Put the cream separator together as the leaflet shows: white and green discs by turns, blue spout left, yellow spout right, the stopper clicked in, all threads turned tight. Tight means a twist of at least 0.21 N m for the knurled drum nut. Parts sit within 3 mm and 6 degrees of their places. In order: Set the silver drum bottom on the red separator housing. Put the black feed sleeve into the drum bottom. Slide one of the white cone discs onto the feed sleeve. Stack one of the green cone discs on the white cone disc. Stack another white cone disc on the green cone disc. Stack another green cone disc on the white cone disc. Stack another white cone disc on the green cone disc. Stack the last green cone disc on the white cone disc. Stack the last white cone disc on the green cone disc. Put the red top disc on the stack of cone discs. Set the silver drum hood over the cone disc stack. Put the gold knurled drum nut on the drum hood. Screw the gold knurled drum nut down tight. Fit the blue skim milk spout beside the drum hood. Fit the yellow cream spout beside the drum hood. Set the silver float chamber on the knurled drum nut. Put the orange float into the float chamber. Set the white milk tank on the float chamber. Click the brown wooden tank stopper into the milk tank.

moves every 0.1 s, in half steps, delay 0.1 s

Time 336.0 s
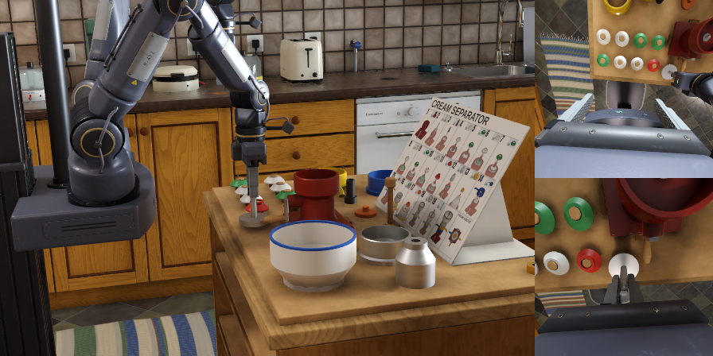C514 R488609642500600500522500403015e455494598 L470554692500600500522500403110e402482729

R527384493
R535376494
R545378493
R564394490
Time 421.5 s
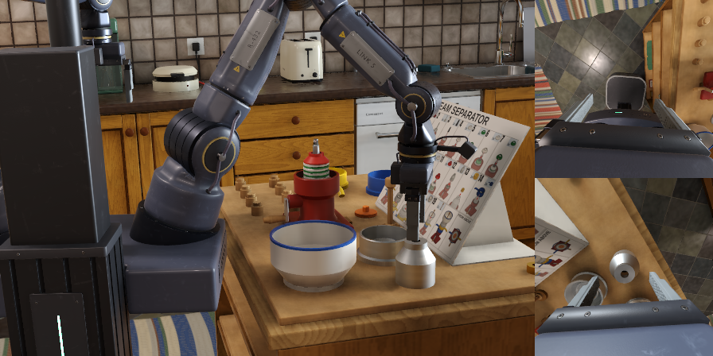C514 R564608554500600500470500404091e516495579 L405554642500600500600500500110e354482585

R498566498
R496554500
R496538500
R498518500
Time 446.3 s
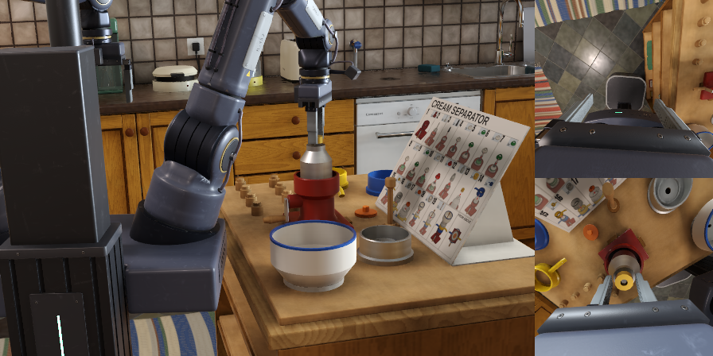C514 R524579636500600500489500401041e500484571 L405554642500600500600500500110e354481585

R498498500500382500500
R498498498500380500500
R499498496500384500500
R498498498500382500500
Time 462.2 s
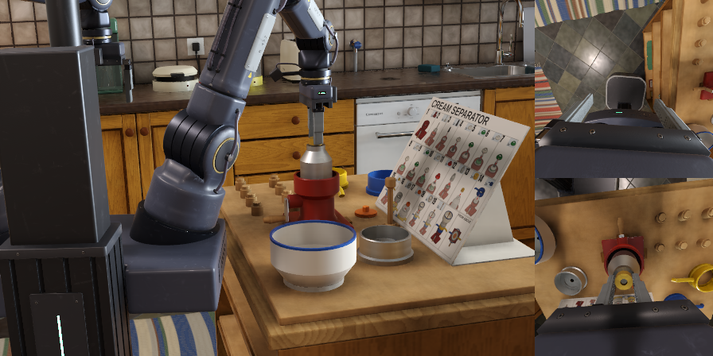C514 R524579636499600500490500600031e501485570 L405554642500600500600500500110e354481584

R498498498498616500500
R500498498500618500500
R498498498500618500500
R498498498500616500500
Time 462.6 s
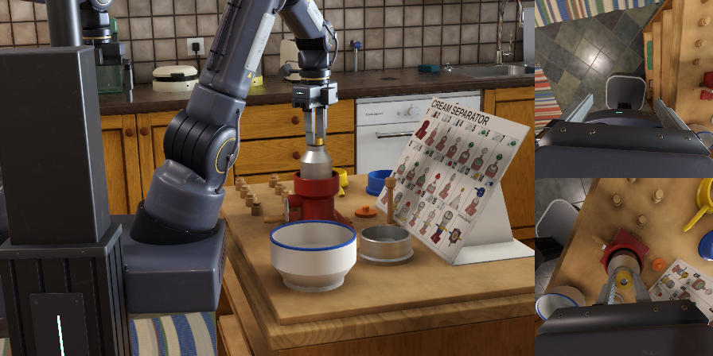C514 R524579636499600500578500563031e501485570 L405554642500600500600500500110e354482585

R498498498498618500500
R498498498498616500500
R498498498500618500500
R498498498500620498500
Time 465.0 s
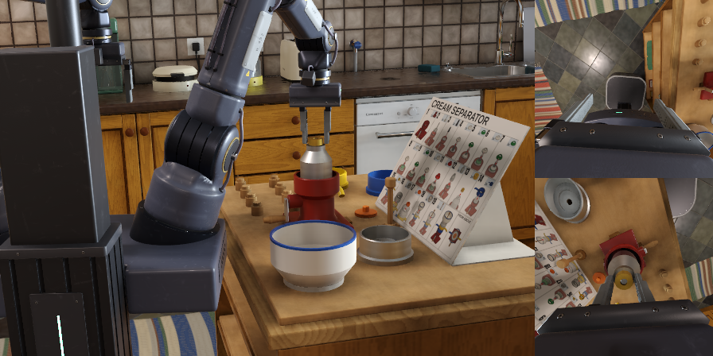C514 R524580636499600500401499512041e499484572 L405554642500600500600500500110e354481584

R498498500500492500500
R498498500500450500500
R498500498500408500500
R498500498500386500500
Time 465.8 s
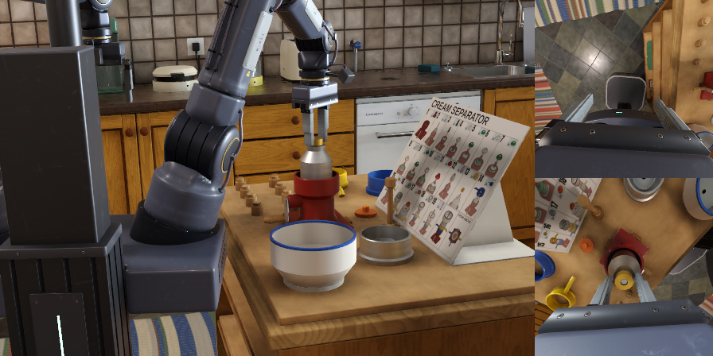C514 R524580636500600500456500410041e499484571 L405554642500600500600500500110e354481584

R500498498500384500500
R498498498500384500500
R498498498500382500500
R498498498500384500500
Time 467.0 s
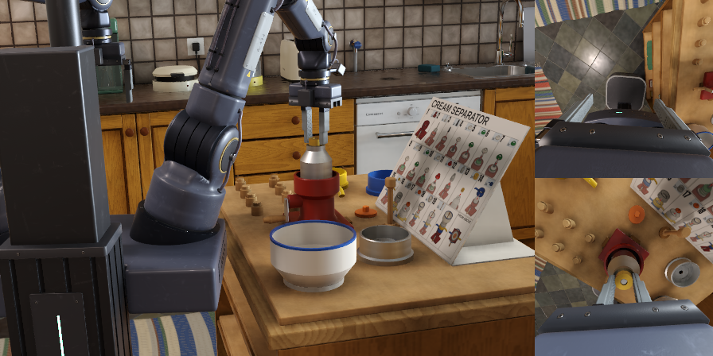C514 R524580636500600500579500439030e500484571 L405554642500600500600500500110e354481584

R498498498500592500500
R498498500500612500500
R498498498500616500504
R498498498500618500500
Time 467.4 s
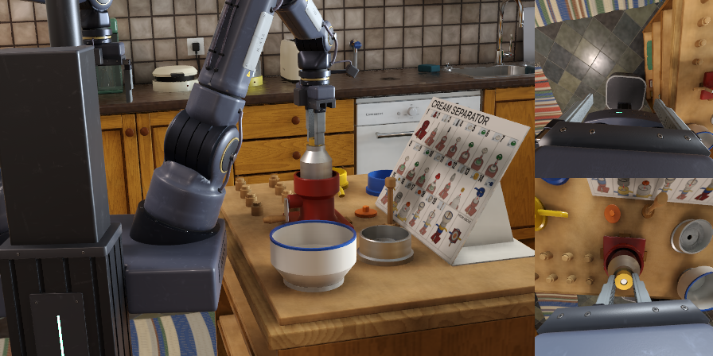C514 R524580636500600500527500404029e500484571 L405554642500600500600500500110e354481584

R498498498500620500500
R498498498500618500500
R498498498500616500500
R498498498498618498500
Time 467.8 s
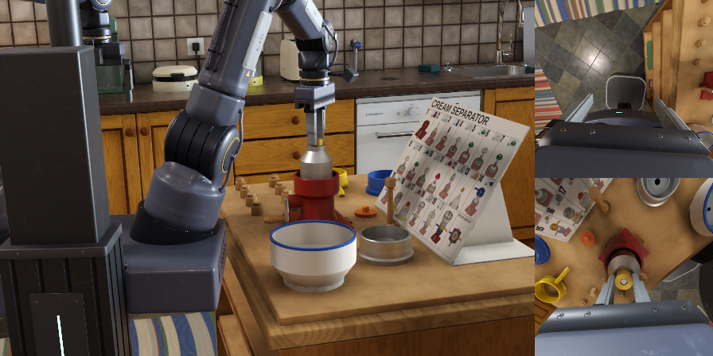C514 R524580636499600500443500418029e499484571 L405554642500600500600500500110e354481584

R498498498498618500500
R498498498500618500500
R498498498500610500500
R498498498498568500500
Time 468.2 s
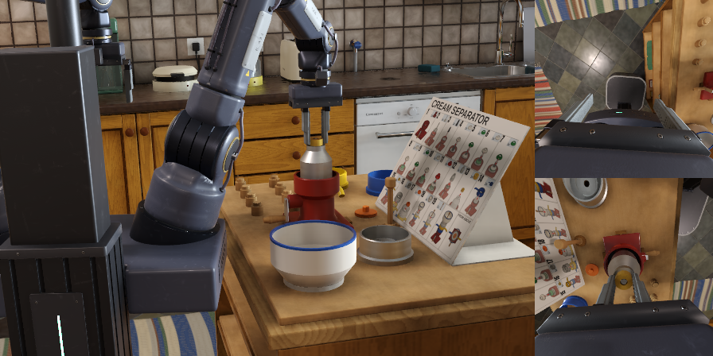C514 R524580636499600500400499500029e499484572 L405554642500600500600500500110e354481584

R498498498498526500500
hold
hold
R498498498500500500512
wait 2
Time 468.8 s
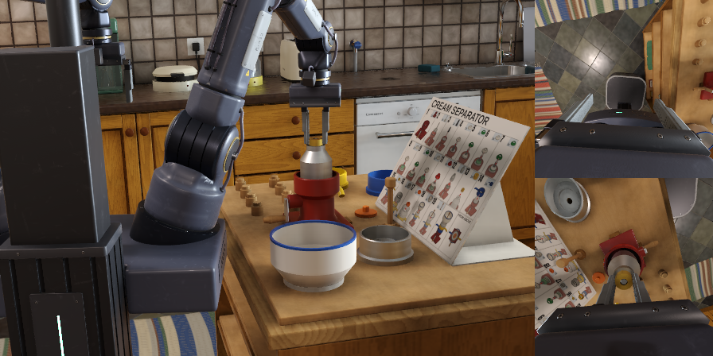C514 R524580636499600500401499511029e499484572 L405554642500600500600500500110e354481584

hold
hold
hold
R498498498500492500500
R498498498500452500500
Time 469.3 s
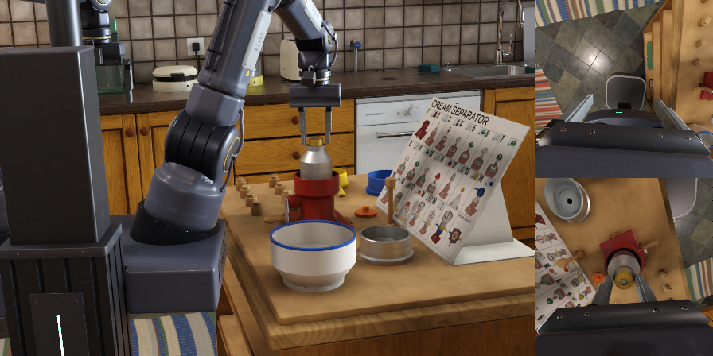C514 R524580636499600500401499511041e499484572 L405554642500600500600500500110e354481584

R500498498500410500500
R500498498500390500500
R498498498502382500500
R498498498502384500500
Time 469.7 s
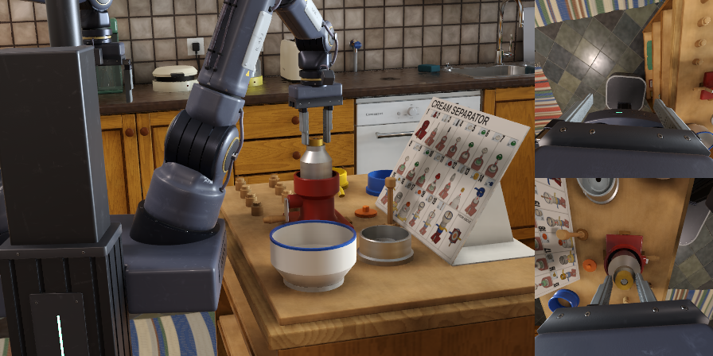C514 R524580636500600500415499447041e499484572 L405554642500600500600500500110e354481584

R498498498500384500500
R498498500500386500500
R498498500500382500500
R500498498500382500500
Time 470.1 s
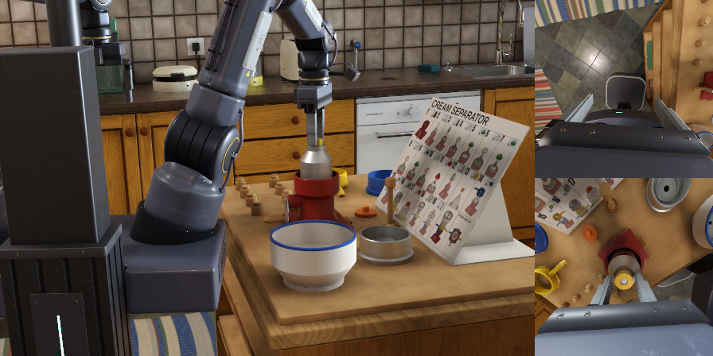C514 R524580636500600500475500403041e499484572 L405554642500600500600500500110e354481584

R498498498500382500500
R498498498500384500500
R499498496500394500483
R498498498500432500500
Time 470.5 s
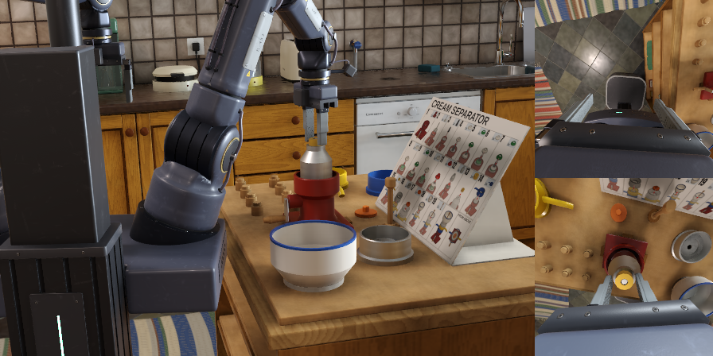C514 R524580636500600500558500419041e499484571 L405554642500600500600500500110e354481584

R498498498500476500500
R498498498500496500500
hold
hold
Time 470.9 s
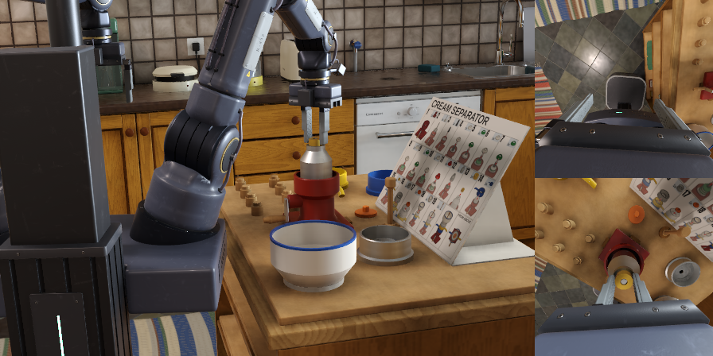C514 R524580636500600500580500440031e500484571 L405554642500600500600500500110e354481584

R498498498500508500500
R498498498500548500490
R498498498500592500500
R498498498500612500500
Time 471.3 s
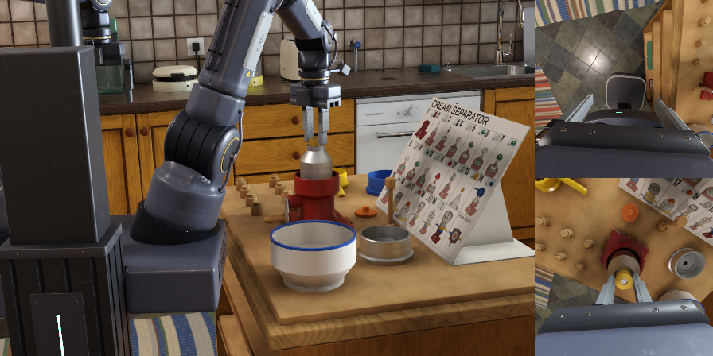C514 R524580636500600500555500417030e499484571 L405554642500600500600500500110e354481584

R500498500500618500500
R498498498500490500500
R496498498500440500490
R498498498500470500490
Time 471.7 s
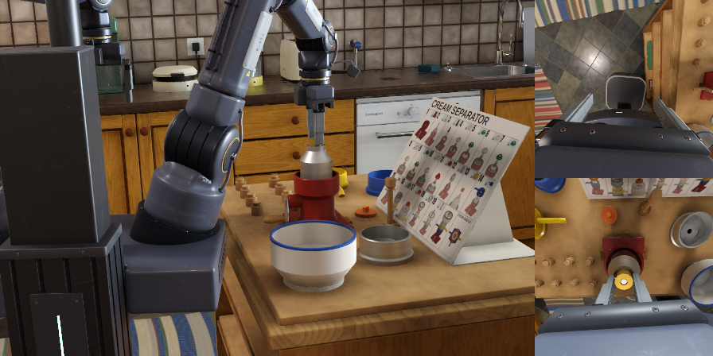C514 R524580636499600500540500408031e499484571 L405554642500600500600500500110e354481584

R498498498500498500490
hold
R498498498500502500500
R498498498500508500500
R498498498500514500500
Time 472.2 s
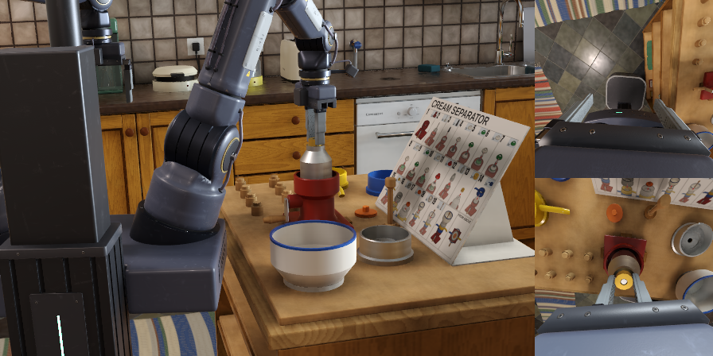C514 R524580636499600500540500408030e499484571 L405554642500600500600500500110e354481584

R498498498500518500500
R498498498500518500500
R498498498500518500500
R498498498500518500500
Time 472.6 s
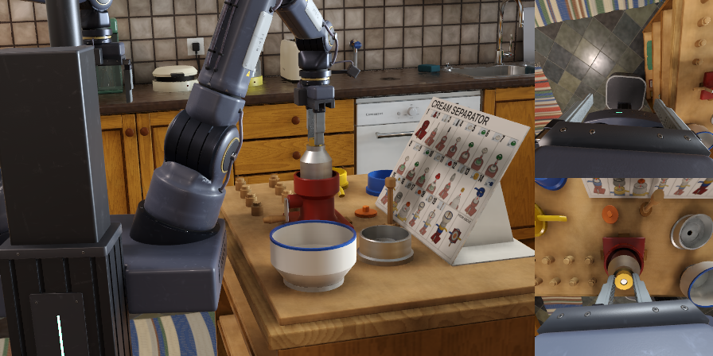C514 R524580636499600500528500404030e499484571 L405554642500600500600500500110e354481584

R498498498500520498500
R498498498500500500500
hold
hold
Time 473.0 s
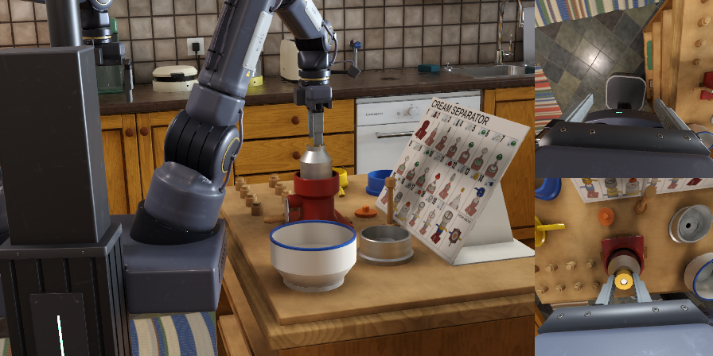C514 R524580636499600500524500403031e499484571 L405554642500600500600500500110e354481584

hold
hold
R498498498500500500514
hold
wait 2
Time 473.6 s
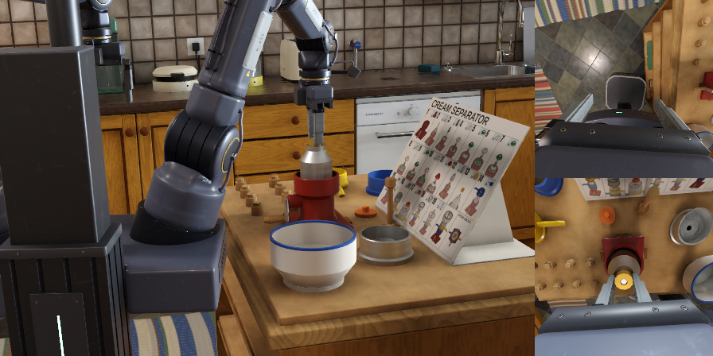C514 R524580636499600500524500403037e499484571 L405554642500600500600500500110e354481584

hold
R498484498500502500500
R498460498500502500540
R512452520500512500540
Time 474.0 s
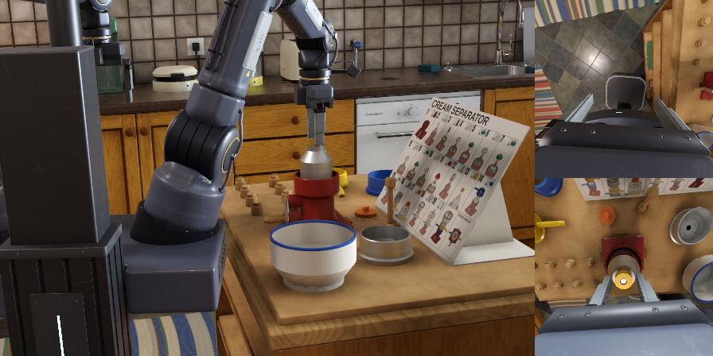C514 R524577636499600500523500403051e499484570 L405554642500600500600500500110e354481584

R530462550500528500540
R547484576500540500537
R555508589500548498500
R559526594500556498500
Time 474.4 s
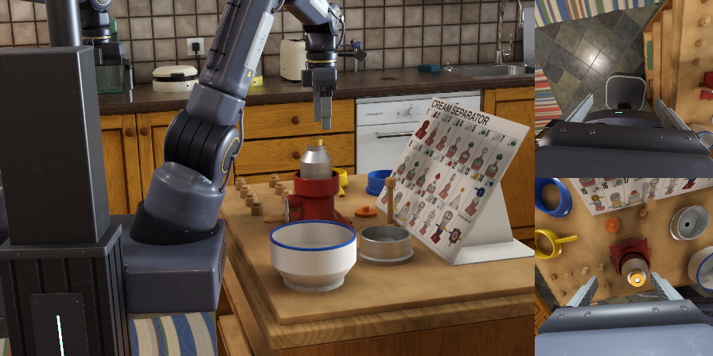C514 R530571646499600500506500400102e501486578 L405554642500600500600500500110e354481585

R559534592500560498500
R554542587502560498500
R552554585502562498500
R549568577500562498500
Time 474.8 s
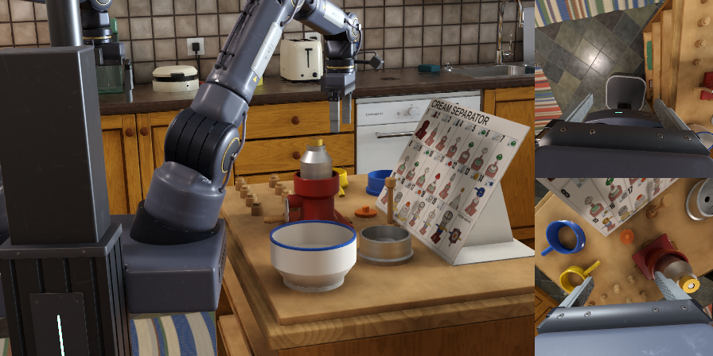C514 R542578666500600500463500407110e506496601 L405554642500600500600500500110e354481584

R544580568500560498500
R539588561502556498500
R534594553502550498500
R527590542502540498500
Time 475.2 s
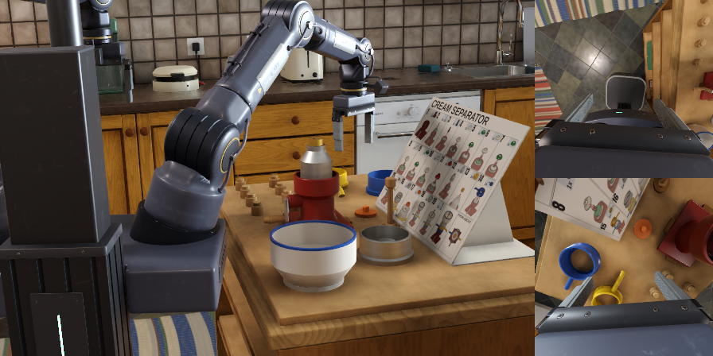C514 R551595682500600499427499432110e510515619 L405554642500600500600500500110e354481584

R520578531502528498500
R510548517502516498500
R503520504
hold
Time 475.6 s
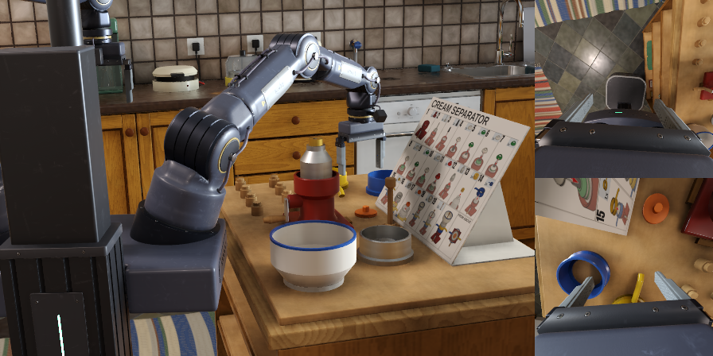C514 R556612690500600500413500450110e513531628 L405554642500600500600500500110e354481584

hold
hold
B503501497
B512505491
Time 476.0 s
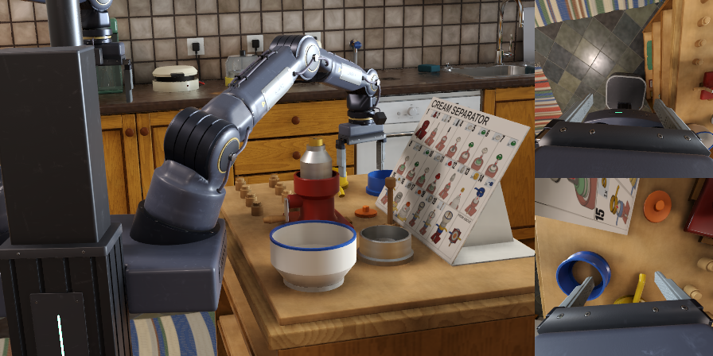C514 R556612690500600500413500450110e513531628 L405554642500600500600500500110e354481585

B524511482
B536516473
B545519466
B552521462
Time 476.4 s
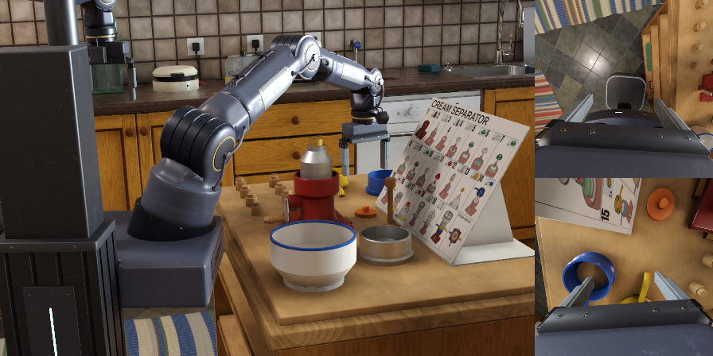C514 R559612693501600500410501456110e512531635 L406554655500600500600500494110e351482604

B557523458
B560524455
B557523457
B553521461
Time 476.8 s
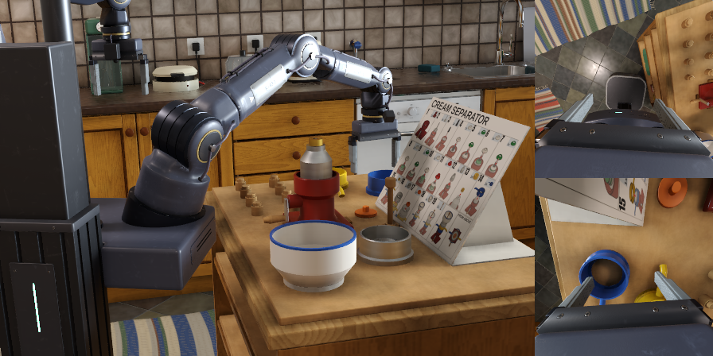C514 R568612699500600500405501468110e513531647 L410554681500600500598500481110e349481638

B546518466
R499496496500500500500 B537515471
B526511479
B515507488
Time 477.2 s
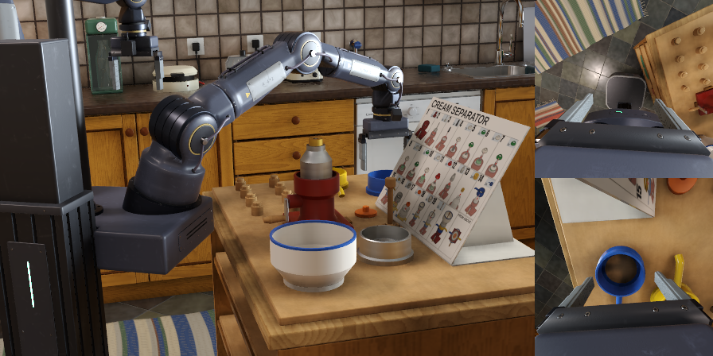C514 R574612702500600500403500477110e515530655 L416554700500600500596500471110e350481660

hold
hold
hold
hold
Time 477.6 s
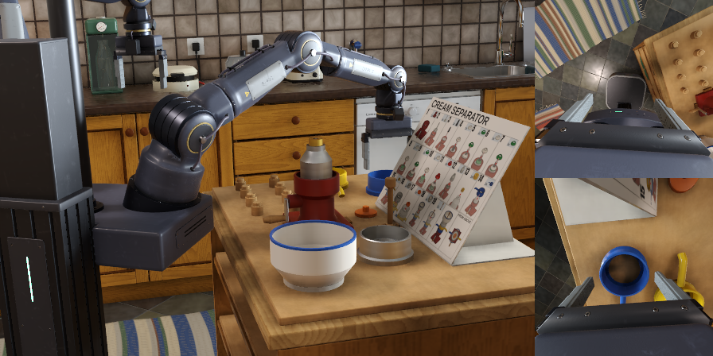C514 R575612702500600500402500478110e515530656 L417554701500600500595500470110e350481662

hold
hold
hold
R496526503
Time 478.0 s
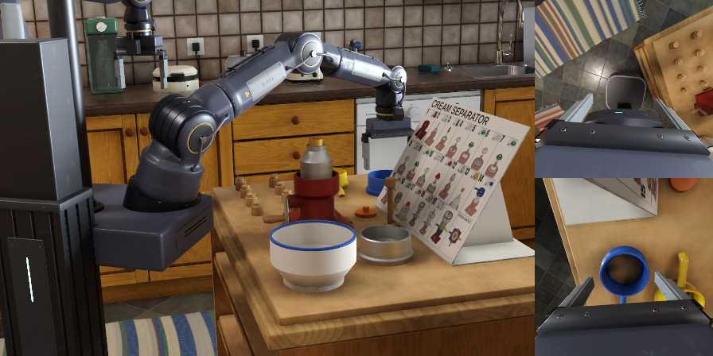C514 R575612702500600500402500478110e515531656 L417554702500600500595500470110e351481662

R495554507
R495556505
R498538502
R498518500
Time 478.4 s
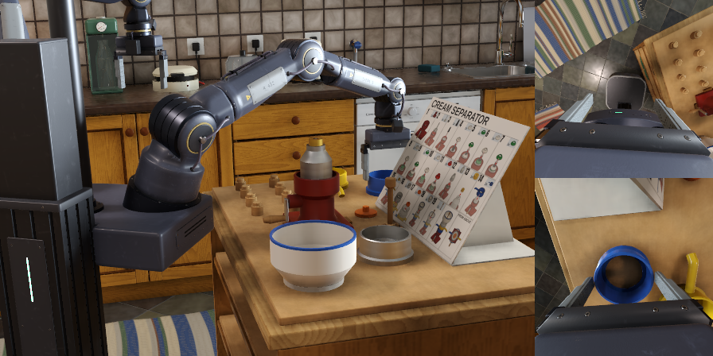C514 R575622703500600500402500478110e516537658 L417554702500600500595500470110e351481662

hold
hold
R498498498500500500489
hold
hold
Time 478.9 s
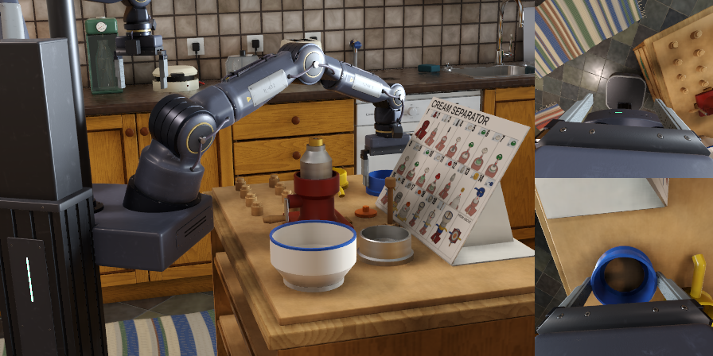C514 R575623703500600500402500478110e517537658 L417554702500600500595500470110e351481662

hold
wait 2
R496496500500500500494
hold
hold
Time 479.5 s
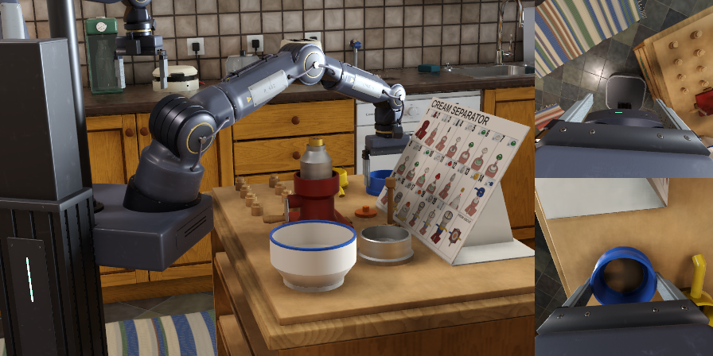C514 R575623703500600500402500478103e517537658 L417554702500600500595500470110e351481662

R498496498
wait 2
R491462491
R484424482500498500500
R475396471
R468386462500498500500
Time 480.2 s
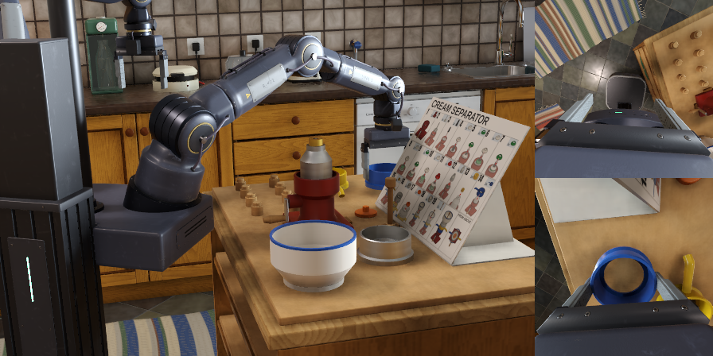C514 R573613701500600500403500477103e513525654 L417554702500600500595500470110e351481662

R463384453500496500500
R456392448500496500500
R449404437500496500500
R443414426
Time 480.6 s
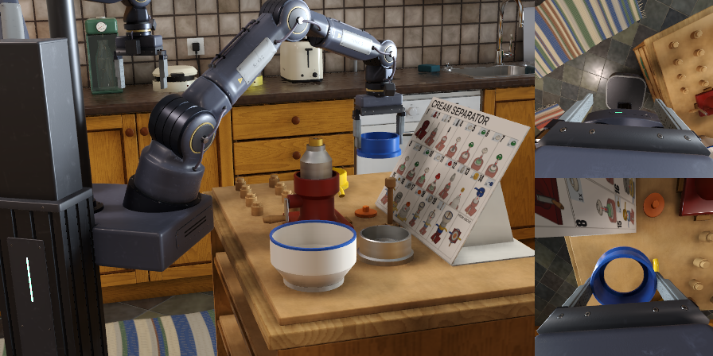C514 R565590690501600501403501475103e504504642 L417554701500600500595500470110e351481662

R434426417498496502500
R428438413498496502500
R427448408500496500500
R427458408500496500500
